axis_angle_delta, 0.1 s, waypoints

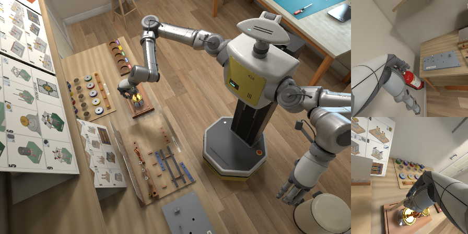R 580 -428 1034, 0 0 -100, 57 -82 0, 1, tips 17 39 134, 18 63 135, 7 49 67, -11 47 60. L 425 440 1286, 0 0 -100, -97 -26 0, 104, tips 9 10 133, 25 -112 135, 6 -113 136, -11 -113 131. Base. Camera 795 396 2061, -27 -44 -85, -77 63 -8

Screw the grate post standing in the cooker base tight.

right position: -0.1 -0.1 0.0; rotation: -0.05 0.18 0.98 3.1; thumb: 0.0 0.4 -0.1; index: 0.0 -0.4 -0.1; middle: 0.0 0.0 0.0; ring: 0.0 -0.1 0.0
left position: 0.0 0.0 0.0; rotation: -0.95 -0.31 0.04 0.3; thumb: 0.0 -0.1 0.1; index: 0.0 0.0 0.0; middle: 0.1 0.1 -0.1; ring: 0.0 0.0 0.0
base: 0.0 0.0 0.0
